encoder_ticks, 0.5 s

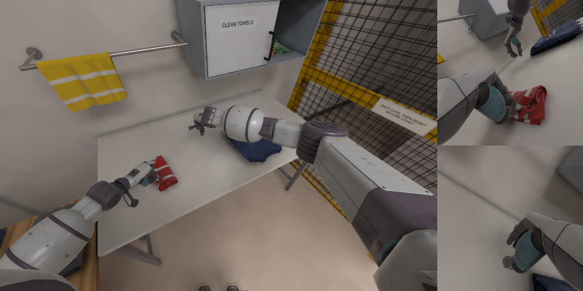R joints 76 16 -90 72 33 -44 56, 833 113 110, 16 6 -99, 91 37 17, 32, tips 21 32 153, 30 84 155, 6 84 155. L joints -8 49 -8 117 29 -28 16, 534 331 61, 35 -11 -93, -89 28 -37, 0, tips 22 -44 152, 29 -56 153, 7 -60 154. Torso joints 561. Base. Head 0 48. Camera 117 0 760, 67 0 -74, 0 -100 0
2914,2230,1028,2869,2420,1544,2682,32,21,32,153,30,84,155,6,84,155,1952,2607,1959,3377,2374,1724,2233,0,22,-44,152,29,-56,153,7,-60,154,561,0,0,2048,2048,2593

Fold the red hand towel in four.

2914,2230,1028,2869,2420,1544,2682,32,21,31,153,30,84,155,6,84,155,1960,2607,1956,3377,2376,1719,2233,55,21,-16,154,30,-96,155,6,-96,155,561,0,0,2048,2047,2593
